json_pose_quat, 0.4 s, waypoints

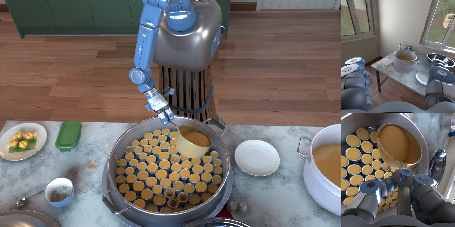R 149 -630 244, 56 -24 -79, 58 -58 58, 0, tips 0 -10 112, 17 0 109, -18 10 114. L 479 34 511, 73 -68 -7, -67 -73 15, 115, tips 0 72 116, 15 -71 117, -15 -71 117. Camera 552 -1486 1266, -28 63 -72, 93 36 -5
{"right": {"position": [0.149, -0.630, 0.244], "rotation": [0.236, 0.861, 0.394, 0.217], "gripper": 0.000, "thumb": [0.000, -0.010, 0.112], "index": [0.017, 0.000, 0.109], "middle": [-0.018, 0.010, 0.114]}, "left": {"position": [0.479, 0.034, 0.511], "rotation": [0.297, 0.698, -0.218, 0.613], "gripper": 0.115, "thumb": [0.000, 0.072, 0.116], "index": [0.015, -0.071, 0.117], "middle": [-0.015, -0.071, 0.117]}}

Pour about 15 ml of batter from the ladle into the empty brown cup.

{"right": {"position": [0.152, -0.624, 0.250], "rotation": [0.252, 0.861, 0.394, 0.201], "thumb": [-0.001, 0.004, 0.101], "index": [0.013, 0.003, 0.112], "middle": [-0.011, -0.005, 0.104]}, "left": {"position": [0.479, 0.035, 0.511]}}
